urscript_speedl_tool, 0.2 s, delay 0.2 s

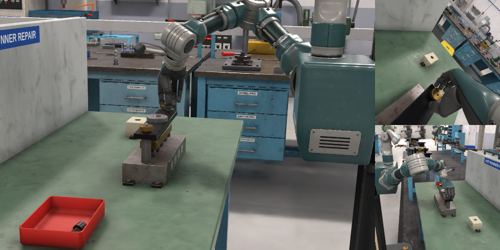R -54 310 1469, 1 100 -2, -20 2 98, 39, tips 15 20 124, 22 73 125, 4 74 125, -12 74 122, -27 75 110. Base. Camera 450, 1 24 97, 100 -2 0

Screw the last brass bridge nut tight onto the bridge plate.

speedl(in_tool([0.002, -0.001, -0.002, -0.01, -0.02, -2.05]), a=5)
rq_move(154)
set_thumb([0.000, 0.000, 0.000])
set_index([0.001, -0.005, -0.001])
set_middle([0.000, 0.000, 0.000])
set_ring([0.000, 0.000, 0.000])
set_little([0.000, 0.000, 0.000])
set_base([0.000, 0.000, 0.00])
